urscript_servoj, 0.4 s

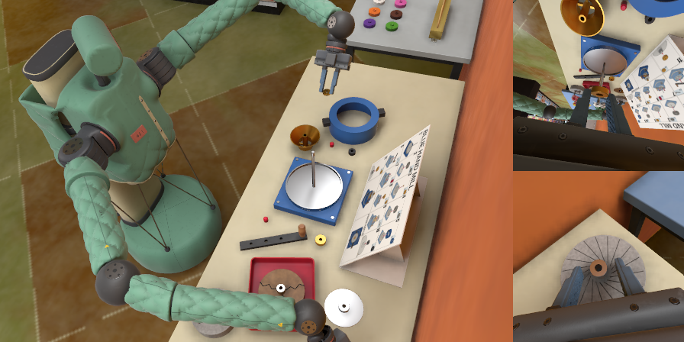R joints 100 43 -108 62 63 -55 -119, 1109 -546 48, 61 -35 -71, -49 -87 1, 50. L joints 118 55 -104 95 142 -69 125, 795 236 270, 1 -71 -71, 100 1 0, 25. Torso joints 445. Base. Camera 1124 -789 1288, -33 50 -80, 91 40 -12
servoj([1.7434, 0.7501, -1.8859, 1.0801, 1.1037, -0.9679, -2.0842]) # right
rq_move(138) # right
servoj([2.0646, 0.9593, -1.8199, 1.6533, 2.4772, -1.2041, 2.1831]) # left
rq_move(198) # left
set_torso([0.445])
set_base([0.000, 0.000, 0.0000])

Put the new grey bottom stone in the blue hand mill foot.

servoj([1.7346, 0.7428, -1.8833, 1.0606, 1.1037, -0.9563, -2.0899]) # right
rq_move(137) # right
servoj([2.0652, 0.9600, -1.8196, 1.6543, 2.4775, -1.2040, 2.1834]) # left
rq_move(255) # left
